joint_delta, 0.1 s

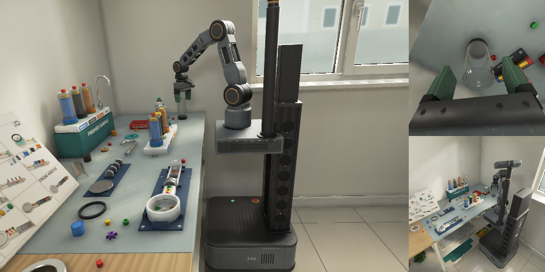R joints 36 10 117 0 53 0, 371 -221 127, 0 0 -100, 59 81 0, 79. Torso joints 444. Base. Camera 166 1244 427, 5 -94 -35, -100 -4 -4

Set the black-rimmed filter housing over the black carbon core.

R500535483498477501500 B500500500
